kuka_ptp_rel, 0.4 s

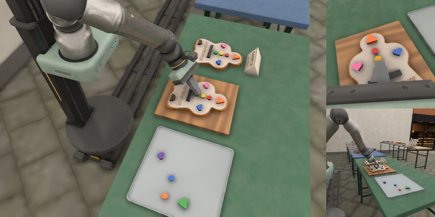R joints 54 50 62 129 -127 49 -66, 570 -61 56, 65 -19 -74, -29 -96 0, 0. Torso joints 446. Camera 624 -662 783, -17 55 -82, 95 31 1

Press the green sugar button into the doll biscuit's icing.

PTP_REL {A1 0.30, A2 -0.82, A3 0.34, A4 0.17, A5 0.69, A6 -0.46, A7 -0.21}
